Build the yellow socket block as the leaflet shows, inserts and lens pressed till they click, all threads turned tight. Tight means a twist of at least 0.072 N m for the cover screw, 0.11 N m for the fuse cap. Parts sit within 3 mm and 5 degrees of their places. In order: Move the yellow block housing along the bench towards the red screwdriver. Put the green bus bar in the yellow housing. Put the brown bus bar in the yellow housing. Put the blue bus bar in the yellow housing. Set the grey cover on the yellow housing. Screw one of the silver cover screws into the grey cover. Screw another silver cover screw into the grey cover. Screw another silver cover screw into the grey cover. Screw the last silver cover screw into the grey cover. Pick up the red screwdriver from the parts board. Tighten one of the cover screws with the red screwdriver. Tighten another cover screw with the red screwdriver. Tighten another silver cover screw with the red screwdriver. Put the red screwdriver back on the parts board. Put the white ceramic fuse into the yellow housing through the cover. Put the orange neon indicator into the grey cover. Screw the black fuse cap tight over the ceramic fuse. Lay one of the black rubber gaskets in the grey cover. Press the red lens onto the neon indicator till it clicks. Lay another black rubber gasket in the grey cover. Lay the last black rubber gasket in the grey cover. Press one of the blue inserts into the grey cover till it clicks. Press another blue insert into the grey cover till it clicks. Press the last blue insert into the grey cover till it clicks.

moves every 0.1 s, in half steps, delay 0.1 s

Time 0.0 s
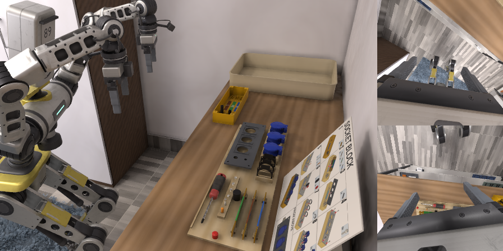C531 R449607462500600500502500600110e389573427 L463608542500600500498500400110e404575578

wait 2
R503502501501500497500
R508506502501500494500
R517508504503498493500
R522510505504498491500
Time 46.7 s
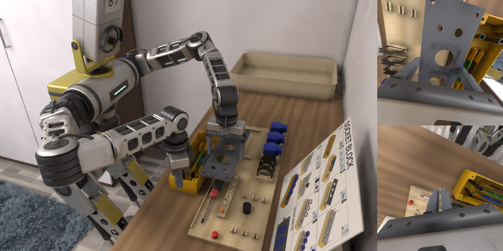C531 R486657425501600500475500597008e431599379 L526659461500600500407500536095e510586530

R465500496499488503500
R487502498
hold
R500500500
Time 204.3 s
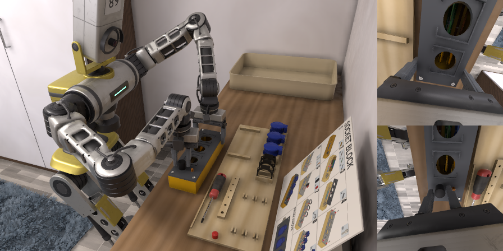C531 R491661455500600500600500496031e456618393 L516671504500600500408500539096e509576564

R500502500500386500500
R500500500500386500500
R500500500500386500500
R500498500500386500500
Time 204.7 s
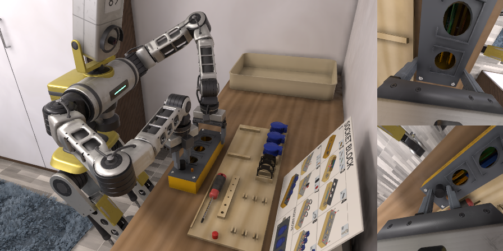C531 R491661455500600500568499573031e456618393 L516671504500600500408500539096e509576564

R500500500499394498500
R500500500499434498500
R499500498500476500469
hold
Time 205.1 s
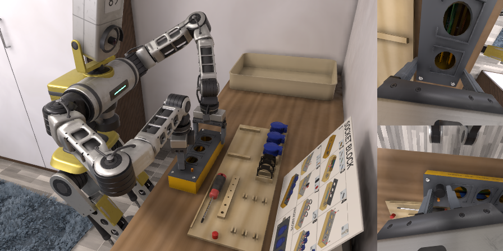C531 R491661455501600500504500600031e456618393 L516671504500600500408500539096e509576564

R500500500
hold
R500500500500508500500
R500500500500548500500
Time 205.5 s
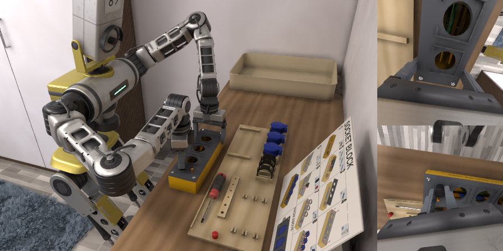C531 R491661455501600500502500600023e456617393 L516671504500600500408500539096e509576564

R500500500500592500500
R500500500501610502500
R500500500501614502500e501496497
R500500500502614499500
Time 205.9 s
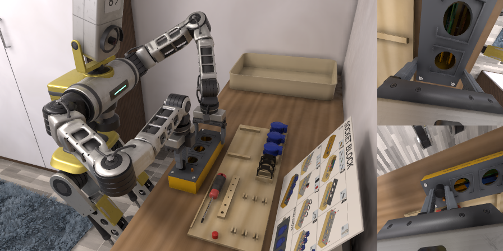C531 R491661455500600500555500583023e456618393 L516671504500600500408500539096e509576564

R500500500502614499500
R500500500500614500500
R500500500500614500500
R500500500502614499500
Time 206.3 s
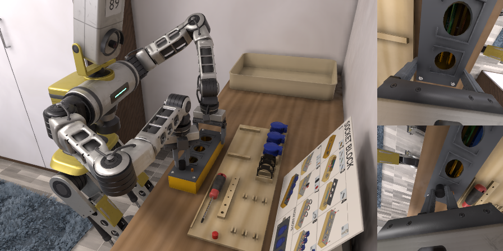C531 R491661455500600500599500512023e456617393 L516671504500600500408500539096e508577565

R500500500502616499500
R500500500500616500500
R500500500500614500500
R500500500502614499500
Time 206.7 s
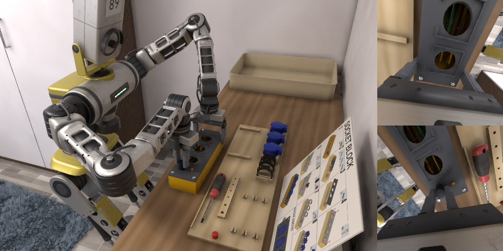C531 R491661455500600500573500432023e456618393 L516671504500600500408500539096e508577565

R500500500502614499500
R500500500500614500500
R500500500500614500500
R502500499502614499500
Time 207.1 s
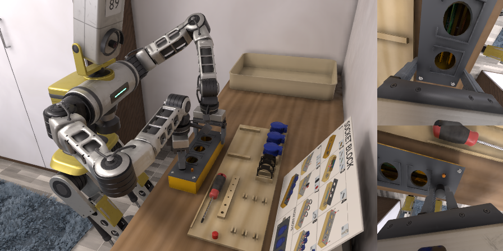C531 R491661455501600500496500400023e456618393 L516671504500600500408500539096e508577564

R502500499502614499500
R500500500502616499500
R500500500502616499500
R502500499502616499500
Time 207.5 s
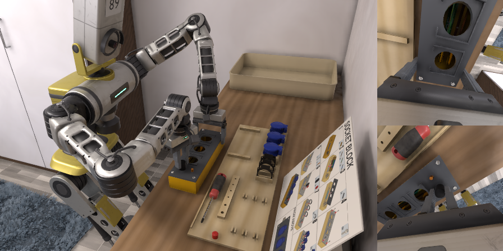C531 R491662455501600500422500437024e456619393 L516671504500600500408500539096e508577564

R503500501502612499500
R501500502502572499500
hold
hold
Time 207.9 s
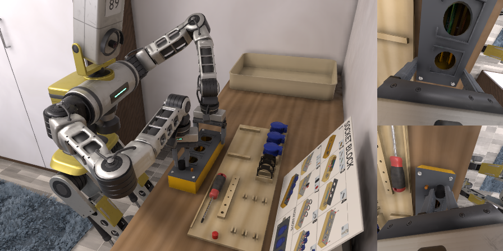C531 R491662455501600500400501503023e456619393 L516671504500600500408500540096e508578565

hold
R503500501500502500510 L499498498500498500514
R503500501500502500509
R500500500500502500500
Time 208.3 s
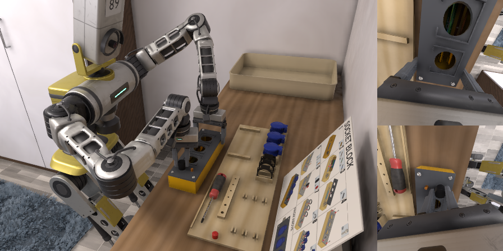C531 R491662455501600500400501505034e456619393 L516671504500600500408500540104e508577565

hold
R500490500 L501486502
R500472500 L500458500
R507466481500488500500e491470489 L503432498498500501500
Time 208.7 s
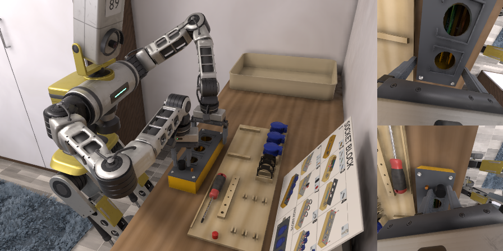C531 R491661455501600500400501506032e456619393 L516669504500600500408500539110e508577565

R519472446500468500497 L510422494497500502500
R531482417500452500500 L529430478489500505460
R538494401500442500500 L554450455477500509460
R541504395500436500500 L575472442469498514460
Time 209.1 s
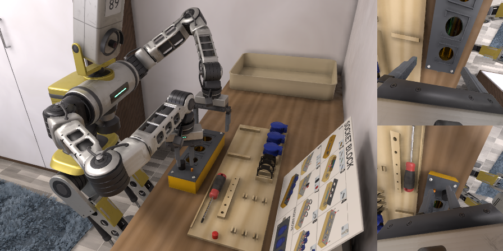C531 R495655445501600500401501485029e451615389 L519654501499600495408501539101e505573569

R540506393498434501500 L585488436464498515465
R540506393497434499500 L587496432463498513500
R540506393499434498500 L588498429463498513500
R539508396500434500500 L589498431462498514500
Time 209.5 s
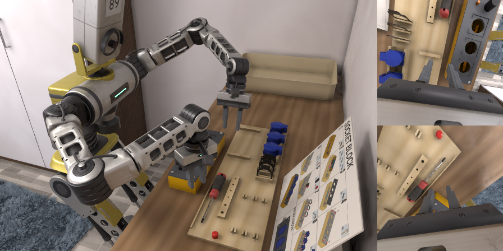C531 R504655421500600500419500441029e444615384 L537650488488595471407500538036e511584567

R539514399500436500500 L589498431462498514500
R533522416499448498500 L580502439467498511500
R520536445499466498500 L565508448473500510500
R513542468497478499500 L555512456477500509500
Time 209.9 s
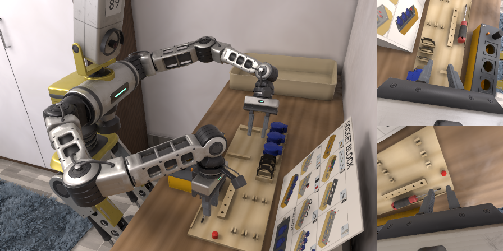C531 R512659400500600501453501412029e443616383 L556649473479582447407500537036e517599554

R508546483497486499500 L538524470484498505500
R503548493 L518536484492498502500
R500530500 L510526496496498500500
R500510500 L503510498
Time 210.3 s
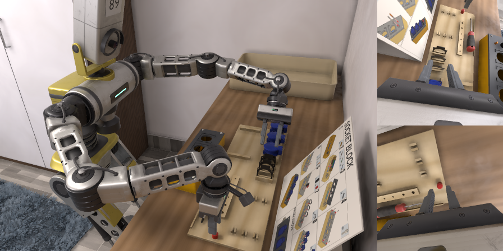C531 R514669395500600500463500407029e443619383 L564654467475574437407500537036e517610541

L501500502
R500500500
hold
hold
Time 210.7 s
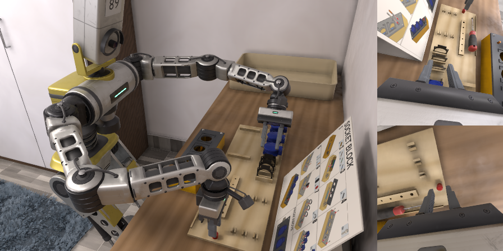C531 R514670395500600500463500407029e442620383 L564656466475573436407500536036e517611541

hold
Re500488500 L500518500
L503536501
L503540501
L500532500
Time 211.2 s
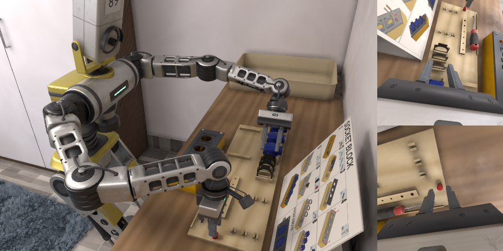C531 R514670395500600500463500407029e442618383 L564659467475573436407500536036e517612540

L500516500
L500506500
hold
L500500500500500500497
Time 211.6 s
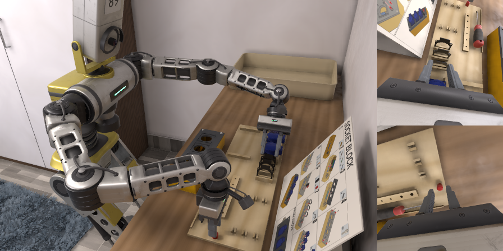C531 R514670395500600500463500407029e442619383 L564664467475573436407500536036e517614540

L500500500500500500496
hold
L500500500500500500497
hold
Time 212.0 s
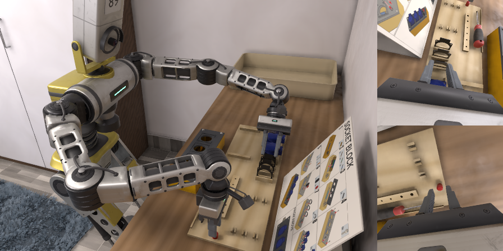C531 R514670395500600500463500407029e442619383 L564664467475573436407500536032e517614540

L500500500500500500497
hold
L500500500501500502497
hold
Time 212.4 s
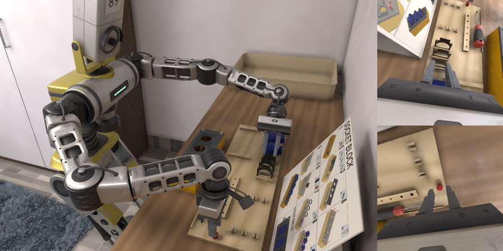C531 R514670395500600500463500407029e442619383 L564664467475573436407500536026e517614540

L499500498500500500497
hold
L501500502500500500497
hold
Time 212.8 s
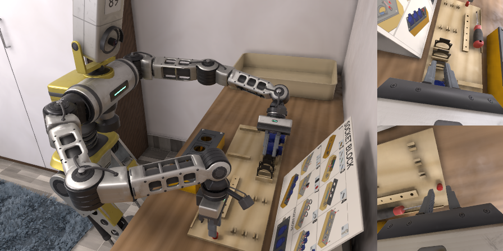C531 R514670395500600500463500407029e442619383 L564664467475573436407500536020e517614539

hold
hold
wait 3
R503512501500500500495 L500476500
R503524501 L500454500501502497500
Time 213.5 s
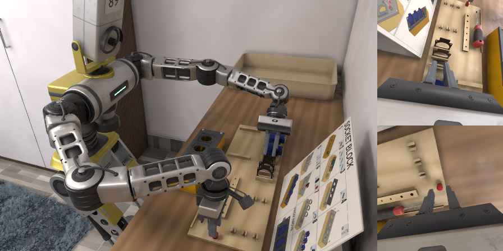C531 R514670395500600500463500407027e442619383 L564663467475573437407499536018e517615539

R500528500 L497446502499508494500
R500524500 L490452504498518489500
R500514500 L486464508497532480500
L480480513495548473500
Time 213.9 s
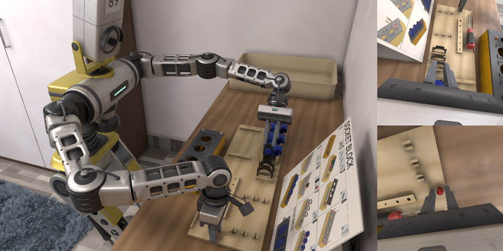C531 R514676395500600500463500407024e443621384 L563652467474574438411506545018e517609541

L473492517490566461500
R500500500500500500476 L468500520488580453500
L464502522485590453500
L464502522483594457500
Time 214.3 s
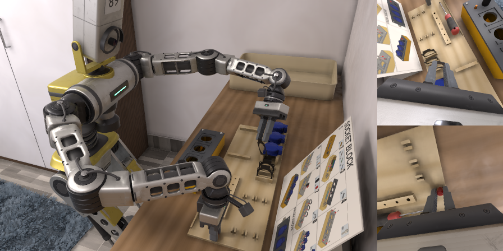C531 R514676395500600500463500407016e443621384 L557651471467579449452533581018e518606543

L465504524480596460500
L464504525478596464500
L463504523476598468500
L463504523475598471500e500494504
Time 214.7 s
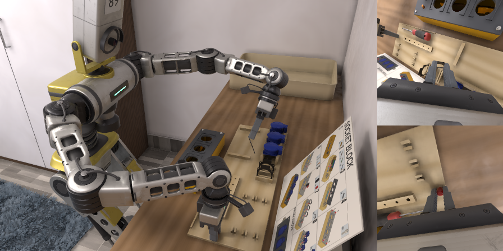C531 R514676395500600500463500407016e443621384 L549652476458583463527550582018e518606544

L463504523473598475500e502492503
L465502524471598480500
L465502524469600484500
L464504522467600488500
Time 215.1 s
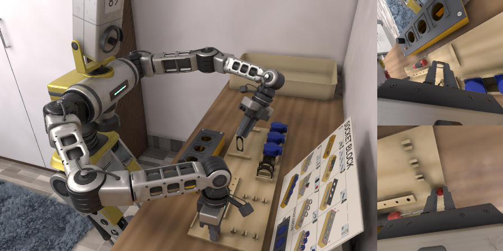C531 R514676395500600500463500407016e443621384 L541652482452585479581552528018e518605545

L465502524465600493500
L465502524466600498500
L464502525463598501500
L464502525461598505500
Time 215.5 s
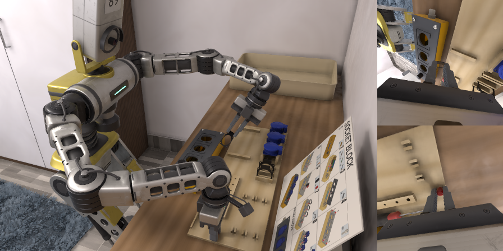C531 R514676395500600500463500407016e443621384 L533653487446584496575545452018e518607545

L465500524460598511500e499490498
L467500523462596514500e498474492
L467500523459594518500e497474495
L467504523459590521500e498480497
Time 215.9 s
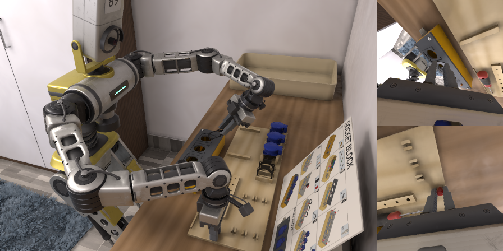C531 R514676395500600500463500407016e443621384 L526653492442581513516527405018e518605546

L474508518468572520500e497484495
L481514514477554516500e499496494
L488526507483534510500e501508497
L493532504490518506500e503520498
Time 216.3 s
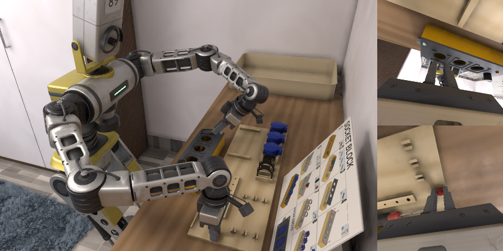C531 R514676395500600500463500407016e443621384 L520655496441577524466503406018e517602545

L497522502497508502500e502514499
hold
R500500500
hold
hold
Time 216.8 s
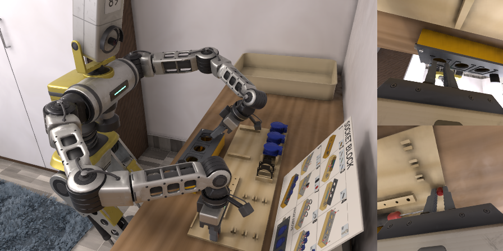C531 R514676395500600500463500407016e443621384 L520659496441577525461500408018e518605545

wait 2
R500484500
R500464500
R499440503
R497424511
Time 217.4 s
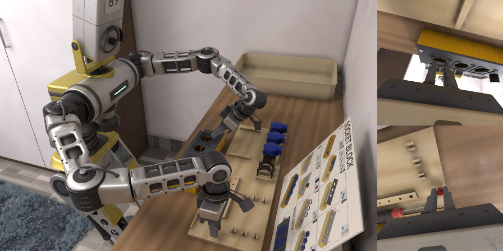C531 R514670395500600500463500407016e443619384 L520659496441577525461500408018e518605545

R490428534
R484444562
R479470584
R474488596501502502500
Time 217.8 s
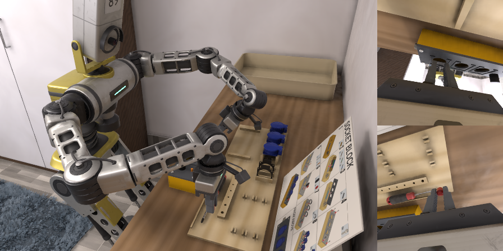C531 R511656405501600499463500407016e443614384 L520659496441577525461500408018e518605545

R473498601
R472500604
R472502604502502499500
R474500603
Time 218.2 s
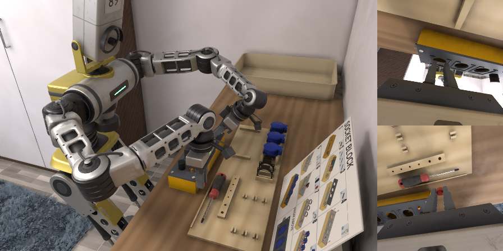C531 R505656427500600500462500407016e447614386 L520659496441577525461500408018e518605545

R473500601500502500500
R474502596
R483514567
R490524537
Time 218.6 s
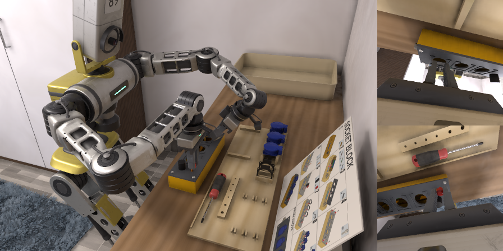C531 R500656449501600499461499408016e455615392 L520659496441577525461500408018e518605545

R495518515
hold
hold
R502500499
hold
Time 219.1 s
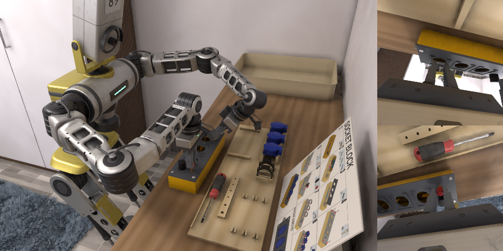C531 R499659452500600500461500408016e457617394 L520659496441577525461500408018e518605545

hold
hold
R500510500500502500500
R500520500
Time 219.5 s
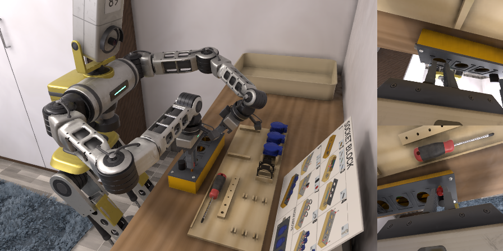C531 R499659452501600500461500408016e457617394 L520659496441577525461500408018e518605545

R500522500
R501518502
R500510500
hold
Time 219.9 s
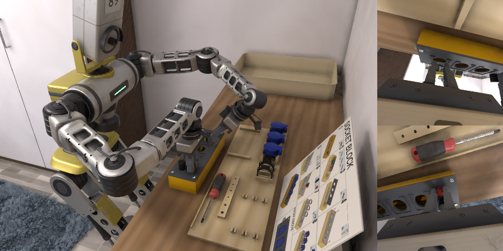C531 R499664452500600500460500408016e457619394 L520659496441577525461500408018e518605545

hold
hold
hold
R500510500
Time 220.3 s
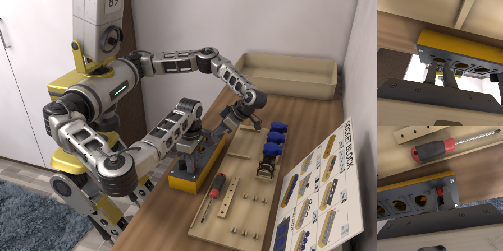C531 R499664452500600500460500408016e457619394 L520659496441577525461500408018e518605545

R500518500
R500528500
R500534500
R500534500
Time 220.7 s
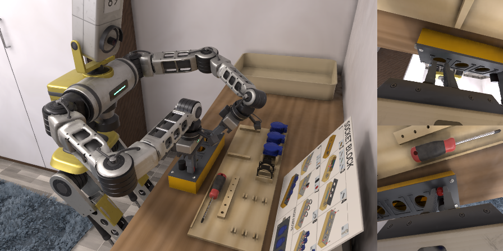C531 R499664452501600500460500408016e457619394 L519659496441577525461500408018e518605545

R500532500
R500524500
R500514500
R500504500
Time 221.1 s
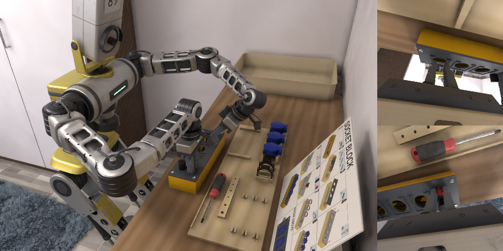C531 R499664452501600500460500408016e457619394 L519659496441577525461500408018e518605545

R500496500
R500494500
hold
hold
